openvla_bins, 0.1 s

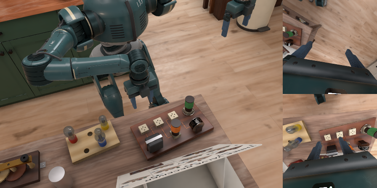R 4 31 923, 8 65 76, 90 -36 22, 57. L 381 -270 973, 7 65 76, 83 -46 31, 110. Base. Camera 884, -7 -65 -76

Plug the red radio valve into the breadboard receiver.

109 132 125 128 128 128 133 128 128 128 128 128 128 255 128 128 128
